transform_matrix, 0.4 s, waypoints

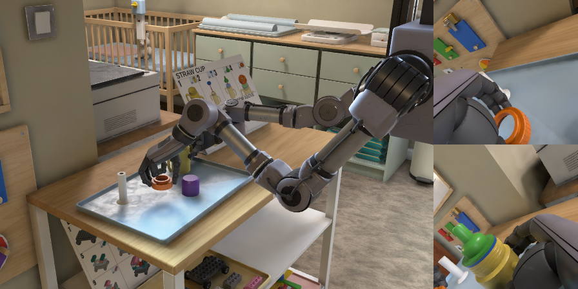R 658 182 63, -23 93 -28, 97 24 0, 53, tips 15 13 124, 24 82 125, 5 81 125, -14 80 122, -34 77 110. L 582 353 62, 0 0 -100, -76 -65 -1, 50, tips 14 -14 124, 23 -78 125, 5 -79 125, -11 -40 59, -27 -38 54. Base. Camera -207 1194 631, 54 -75 -38, -81 -59 1
right matrix: -0.067 0.971 -0.231 0.658 0.270 0.241 0.932 0.182 0.960 -0.001 -0.279 0.063; gripper: 0.053; thumb: 0.015 0.013 0.124; index: 0.024 0.082 0.125; middle: 0.005 0.081 0.125; ring: -0.014 0.080 0.122; little: -0.034 0.077 0.110
left matrix: 0.647 -0.762 0.005 0.582 -0.763 -0.647 0.003 0.353 0.001 -0.006 -1.000 0.062; gripper: 0.050; thumb: 0.014 -0.014 0.124; index: 0.023 -0.078 0.125; middle: 0.005 -0.079 0.125; ring: -0.011 -0.040 0.059; little: -0.027 -0.038 0.054
base: 0.000 0.000 0.000

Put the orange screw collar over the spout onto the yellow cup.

right matrix: -0.066 0.971 -0.232 0.658 0.271 0.241 0.932 0.181 0.960 -0.001 -0.279 0.063; gripper: 0.038; thumb: 0.016 0.022 0.123; index: 0.024 0.079 0.125; middle: 0.005 0.077 0.125; ring: -0.014 0.079 0.122; little: -0.034 0.076 0.110
left matrix: 0.884 -0.468 -0.006 0.610 -0.468 -0.884 0.004 0.291 -0.007 -0.001 -1.000 0.137; gripper: 0.035; thumb: 0.017 -0.031 0.122; index: 0.022 -0.068 0.124; middle: 0.005 -0.069 0.124; ring: -0.012 -0.042 0.056; little: -0.027 -0.039 0.052
